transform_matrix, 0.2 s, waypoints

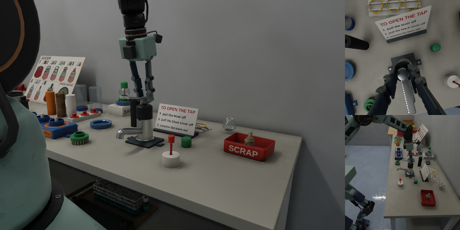R 555 354 163, 20 4 -98, 17 -99 0, 28. Camera 12 -234 299, 73 63 -25, 66 -76 1
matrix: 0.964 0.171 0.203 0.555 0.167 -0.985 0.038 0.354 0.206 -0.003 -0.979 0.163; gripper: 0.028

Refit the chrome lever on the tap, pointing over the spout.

matrix: 0.964 0.171 0.203 0.555 0.167 -0.985 0.038 0.354 0.206 -0.003 -0.979 0.149; gripper: 0.017
